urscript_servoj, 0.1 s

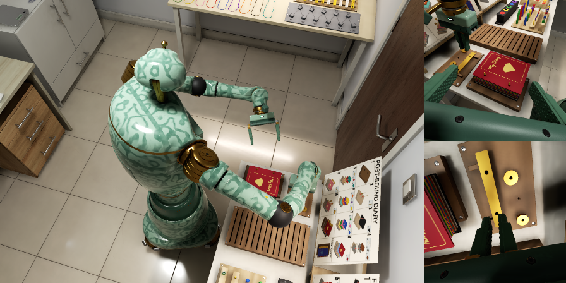R joints 64 64 -85 88 100 -80 8, 440 -420 86, -1 0 -100, 65 -76 -1, 12. L joints 55 -3 -56 58 -106 85 -114, 434 -167 200, -38 -81 -45, -85 49 -18, 110. Torso joints 373. Base. Camera -187 -711 1521, 27 44 -86, 84 -55 -2
servoj([1.1237, 1.1253, -1.4756, 1.5443, 1.7437, -1.3974, 0.1435]) # right
rq_move(228) # right
servoj([0.9598, -0.0569, -0.9719, 1.0073, -1.8546, 1.4875, -1.9862]) # left
rq_move(0) # left
set_torso([0.373])
set_base([0.000, 0.000, 0.0000])

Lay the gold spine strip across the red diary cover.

servoj([1.1221, 1.1177, -1.4761, 1.5371, 1.7412, -1.3949, 0.1433]) # right
servoj([0.9601, -0.0572, -0.9718, 1.0062, -1.8542, 1.4878, -1.9870]) # left
set_base([0.000, 0.000, -0.0001])
